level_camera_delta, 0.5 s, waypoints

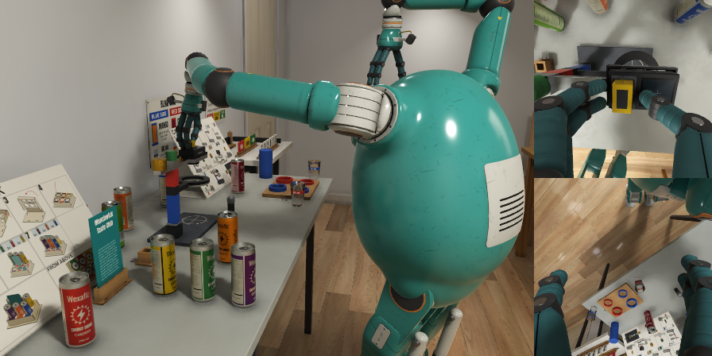R 368 61 1415, 0 100 1, -77 0 -64, 126, tips 0 -75 146, 12 74 147, -12 74 147. L -242 247 1391, -15 99 -1, 28 5 96, 37, tips 0 28 145, 12 -26 146, -12 -27 147. Base. Camera 523, 0 25 97, 100 0 0

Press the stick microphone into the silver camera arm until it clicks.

R500500500 L518450502500505500507t500506500i500495500m500495500 B500500500
